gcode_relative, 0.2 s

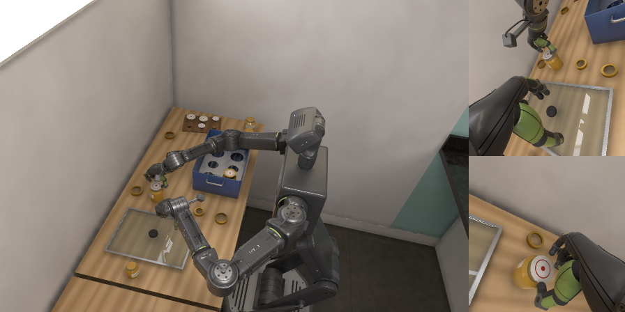R 648 -31 98, -1 -1 -100, 96 -27 -1, 35, tips 15 12 111, 15 81 112, 6 43 72, -10 41 63, -22 39 56. L 496 190 173, -1 0 -100, -70 71 1, 74, tips 15 -2 124, 24 -91 125, 6 -92 125, -10 -41 65, -22 -39 59. Base. Camera 166 1019 1348, 9 -73 -68, -97 -21 9

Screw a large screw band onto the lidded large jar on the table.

T1 G91 G1 X-6.9 Y0.8 Z18.8 A-0.1 B0.0 C1.2 S35.0
T1 M100 (middle) 0.0 -0.5 1.3
T1 M100 (ring) 0.1 -0.5 1.2
T1 M100 (little) -0.5 0.3 1.4
T2 G91 G1 X1.5 Y2.8 Z-3.3 A0.0 B0.0 C0.0 S74.2
